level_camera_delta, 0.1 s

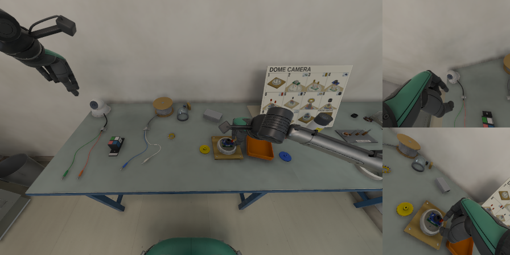R 169 395 299, 1 100 2, 0 -2 100, 7, tips 14 31 125, 15 62 126, 6 44 74, -10 40 65, -21 39 59. L -383 223 379, 0 100 0, 49 0 -87, 14, tips 15 -26 125, 15 -67 126, 6 -43 75, -10 -40 66, -22 -39 60. Base. Head 0 32. Camera 1177, 0 74 68, 100 0 0

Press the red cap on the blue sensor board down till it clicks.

R501501496499500500501t500500500i500500500m500500500l500500501 L500500500500500500501t500500500i500500500m500500500r500500500l500500500 B500500500
